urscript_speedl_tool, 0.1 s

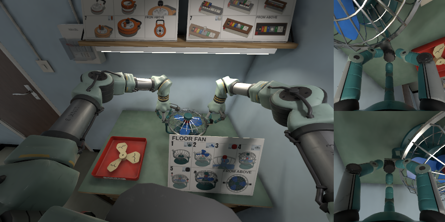R 280 502 490, 0 100 0, -87 0 50, 30, tips 0 -24 145, 20 11 145, -20 11 146. L -18 501 506, 0 100 0, 0 0 -100, 31, tips 0 23 146, 20 -12 146, -21 -12 146. Base. Head 13 41. Camera 1541, 0 66 75, 100 0 0

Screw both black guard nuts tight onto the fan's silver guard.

speedl(in_tool([0.003, -0.002, -0.040, 0.00, 0.01, -1.82]), a=5) # right
rq_move(192) # right
set_thumb([0.000, 0.000, 0.000]) # right
set_index([0.000, 0.000, 0.000]) # right
set_middle([0.000, 0.000, 0.000]) # right
speedl(in_tool([-0.005, -0.001, -0.034, 0.00, -0.01, -1.91]), a=5) # left
rq_move(193) # left
set_thumb([0.000, 0.000, 0.000]) # left
set_index([0.000, 0.000, 0.000]) # left
set_middle([0.000, 0.000, 0.000]) # left
set_base([0.000, 0.000, 0.00])
set_head([0.00, 0.00])
